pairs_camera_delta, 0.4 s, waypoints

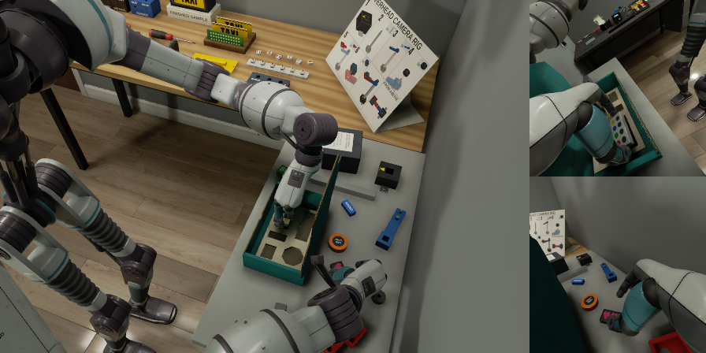R 201 223 1022, -15 7 99, 96 -23 17, 26, tips 22 26 153, 22 90 155, 8 54 93. L 59 90 1158, -1 54 84, 35 -79 51, 48, tips 22 -11 153, 22 -103 155, 8 -56 79. Base. Camera 1008, 0 -63 -78

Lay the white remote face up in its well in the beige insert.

R: position x=+0 y=+0 z=+0 grip=+1 thumb thumb_x=+0 thumb_y=+0 thumb_z=+0 index index_x=+0 index_y=+0 index_z=-1 middle middle_x=+0 middle_y=+0 middle_z=+0 | L: position x=-1 y=+6 z=+5 grip=-15 thumb thumb_x=+0 thumb_y=-9 thumb_z=-1 index index_x=+0 index_y=+8 index_z=-1 middle middle_x=+0 middle_y=+1 middle_z=+1
